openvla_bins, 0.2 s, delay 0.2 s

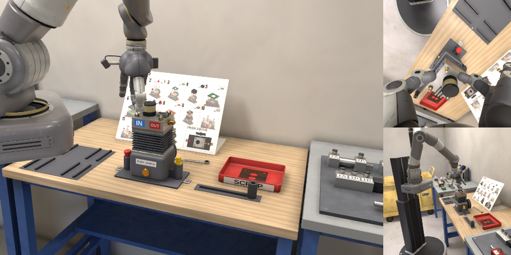R -169 -62 1184, -4 94 33, -27 -33 90, 45, tips 0 -35 158, 30 124 158, 0 33 160, -30 124 158. Base. Camera 1354, 4 -94 -33

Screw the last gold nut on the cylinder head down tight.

130 95 117 128 128 128 76 128 128 128 128 128 128 128 128 128 128 128 128 128 128 128
